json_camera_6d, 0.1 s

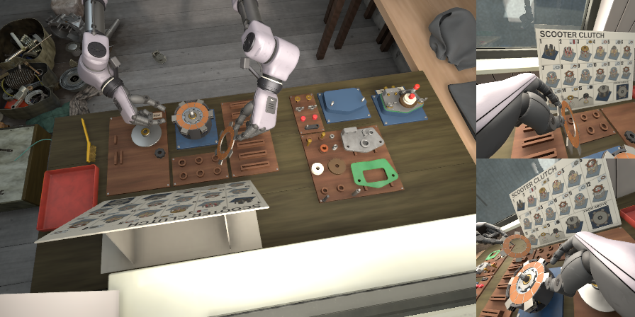R -236 -133 846, 86 13 50, 2 96 -29, 15, tips 15 26 124, 22 68 126, 5 44 74, -11 40 66, -27 38 60. L 0 -72 760, -59 45 67, -22 -89 40, 6, tips 15 -32 124, 22 -61 126, 5 -45 62, -12 -43 55, -28 -41 51. Base. Camera 814, 0 -42 -91
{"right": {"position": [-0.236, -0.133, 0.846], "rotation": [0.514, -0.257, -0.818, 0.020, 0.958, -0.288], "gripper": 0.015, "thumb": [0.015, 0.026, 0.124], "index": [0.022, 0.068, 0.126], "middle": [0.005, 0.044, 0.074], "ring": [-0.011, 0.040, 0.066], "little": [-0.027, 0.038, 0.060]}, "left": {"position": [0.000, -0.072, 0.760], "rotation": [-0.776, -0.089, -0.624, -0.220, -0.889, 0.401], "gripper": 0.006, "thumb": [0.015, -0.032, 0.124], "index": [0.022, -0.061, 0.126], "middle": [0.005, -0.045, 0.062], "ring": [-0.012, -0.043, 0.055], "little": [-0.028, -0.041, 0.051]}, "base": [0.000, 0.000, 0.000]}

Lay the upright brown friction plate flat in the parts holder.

{"right": {"position": [-0.236, -0.133, 0.846], "rotation": [0.514, -0.257, -0.819, 0.020, 0.958, -0.287], "gripper": 0.015, "thumb": [0.015, 0.026, 0.124], "index": [0.023, 0.068, 0.126], "middle": [0.005, 0.044, 0.075], "ring": [-0.011, 0.040, 0.067], "little": [-0.027, 0.038, 0.060]}, "left": {"position": [0.003, -0.064, 0.764], "rotation": [-0.748, 0.013, -0.664, -0.313, -0.889, 0.335], "gripper": 0.000, "thumb": [0.018, -0.049, 0.118], "index": [0.021, -0.045, 0.119], "middle": [0.005, -0.045, 0.062], "ring": [-0.012, -0.043, 0.055], "little": [-0.028, -0.041, 0.051]}, "base": [0.000, 0.000, 0.000]}
